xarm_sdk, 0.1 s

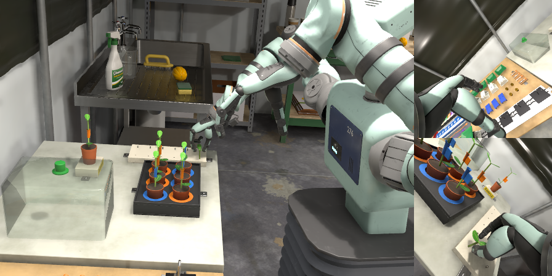R 385 -435 56, 0 0 -100, 100 -3 0, 8, tips 12 24 104, 13 54 105, 6 36 62. L 409 303 434, 0 0 -100, -100 0 0, 81, tips 13 10 103, 18 -89 104, 3 -90 105. Base. Camera 584 955 704, -14 -91 -40, -99 13 7
right.set_servo_cartesian([385.5, -434.5, 56.4, 179.9, -0.2, 88.5])
right.set_gripper_position(88)
right.move_thumb(12.3, 24.2, 104.2)
right.move_index(12.7, 54.2, 105.4)
right.move_middle(5.7, 36.1, 62.1)
left.set_servo_cartesian([409.4, 302.7, 433.6, 179.8, -0.1, -90.0])
left.set_gripper_position(850)
left.move_thumb(12.7, 10.4, 103.3)
left.move_index(17.8, -89.1, 104.2)
left.move_middle(3.5, -89.6, 105.2)
base.move(0.0, 0.0, 0.0)

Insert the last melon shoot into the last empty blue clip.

right.set_servo_cartesian([385.5, -434.5, 56.6, 179.9, -0.2, 88.5])
right.set_gripper_position(23)
right.move_thumb(12.3, 28.2, 104.2)
right.move_index(12.7, 49.0, 105.4)
right.move_middle(5.7, 36.1, 62.2)
base.move(0.0, 0.2, 0.0)
